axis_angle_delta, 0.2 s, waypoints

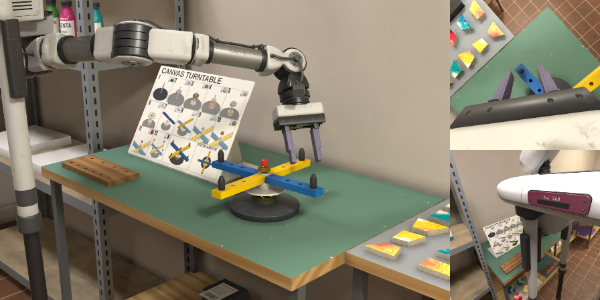R 571 -629 162, -24 -45 -86, -88 48 0, 50. Base. Camera -508 -1526 603, 65 70 -29, 73 -68 -2

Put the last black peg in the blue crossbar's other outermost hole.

position: -1.6 3.3 3.6; rotation: 0.96 0.23 -0.14 0.2; gripper: 7.0
base: 0.0 0.0 0.0
